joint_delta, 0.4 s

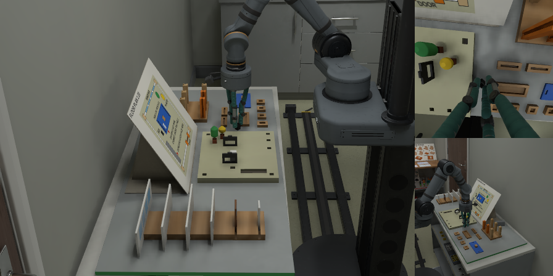R joints 76 -89 29 121 -9 34 136, 412 -78 50, 1 0 -100, 76 -65 1, 17. Torso joints 700. Base. Camera 334 1670 958, 9 -87 -48, -100 -8 -4

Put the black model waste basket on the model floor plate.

R440503419491473604330497 B500500500
